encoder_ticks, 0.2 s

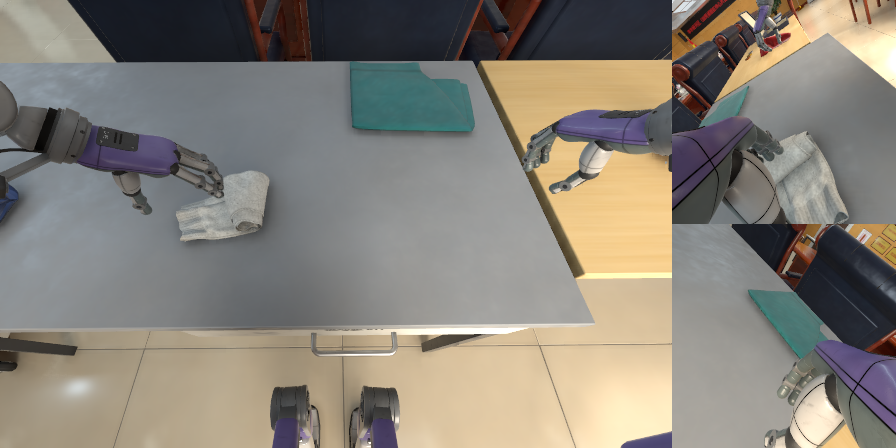R joints 16 111 -7 117 -86 23 -173, 468 -342 852, 0 -1 -100, 91 41 -1, 37, tips 15 21 124, 21 72 125, 4 73 125, -12 72 121. L joints 73 77 -47 113 108 -60 -50, 433 252 833, 1 -5 -100, -29 96 -5, 96, tips 15 11 123, 21 -105 124, 4 -106 125, -12 -106 122. Torso joints 328. Base. Head 0 60. Camera 180 0 1191, 50 0 -87, 0 -100 0
2235,3316,1971,3384,1066,2309,75,37,15,21,124,21,72,125,4,73,125,-12,72,121,2882,2928,1513,3332,3278,1367,1480,96,15,11,123,21,-105,124,4,-106,125,-12,-106,122,328,0,0,2048,2047,2732

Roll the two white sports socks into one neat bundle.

2235,3316,1970,3384,1066,2309,75,37,15,20,124,21,73,125,4,73,125,-12,72,121,2899,2907,1511,3340,3248,1351,1519,96,15,11,123,21,-105,124,4,-105,125,-12,-105,122,328,0,0,2048,2047,2730
